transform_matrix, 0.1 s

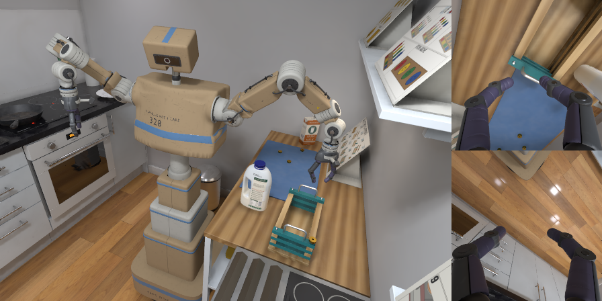R 294 -311 332, 0 0 -100, 80 61 0, 62, tips 0 -40 146, 0 39 147. L 35 686 216, 1 2 -100, 45 -89 -1, 38, tips 0 27 146, 0 -28 147. Base. Camera 1018 569 837, -83 -26 -50, -34 94 7
right matrix: -0.606 0.796 0.005 0.294 0.796 0.606 -0.003 -0.311 -0.005 0.002 -1.000 0.332; gripper: 0.062; thumb: 0.000 -0.040 0.146; index: 0.000 0.039 0.147
left matrix: 0.891 0.454 0.005 0.035 0.454 -0.891 0.016 0.686 0.012 -0.012 -1.000 0.216; gripper: 0.038; thumb: 0.000 0.027 0.146; index: 0.000 -0.028 0.147
base: 0.000 0.000 0.000

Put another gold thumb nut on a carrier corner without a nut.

right matrix: -0.606 0.796 0.006 0.294 0.796 0.606 -0.003 -0.311 -0.006 0.003 -1.000 0.332
left matrix: 0.902 0.431 0.000 -0.023 0.431 -0.902 0.007 0.664 0.003 -0.006 -1.000 0.211
